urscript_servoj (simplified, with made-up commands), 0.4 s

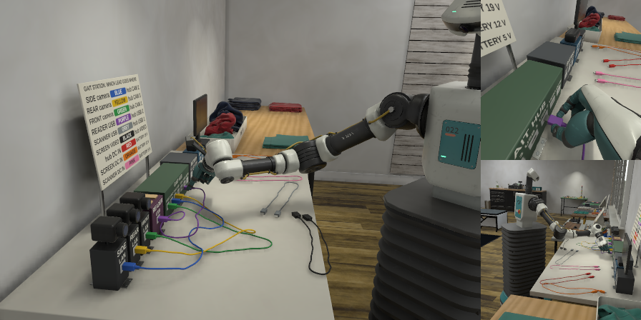R joints 14 54 75 5 -87 133, 389 -740 854, 38 -37 -85, -68 -73 1, 5, tips 16 33 124, 16 60 124, 7 45 62, -10 43 56, -22 42 51. Torso joints 283. Base. Camera 1044 342 1325, -61 -74 -28, -78 63 2
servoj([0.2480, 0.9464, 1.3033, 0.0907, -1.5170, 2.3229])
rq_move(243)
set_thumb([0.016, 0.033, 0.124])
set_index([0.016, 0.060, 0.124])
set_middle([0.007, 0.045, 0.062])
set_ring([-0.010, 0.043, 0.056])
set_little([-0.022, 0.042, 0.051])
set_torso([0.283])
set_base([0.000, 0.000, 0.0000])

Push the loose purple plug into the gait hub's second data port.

servoj([0.2880, 0.9251, 1.2645, 0.0633, -1.5037, 2.2972])
rq_move(255)
set_thumb([0.017, 0.049, 0.118])
set_index([0.018, 0.045, 0.119])
set_middle([0.007, 0.045, 0.063])
set_little([-0.021, 0.041, 0.051])
set_base([0.000, 0.000, 0.0002])
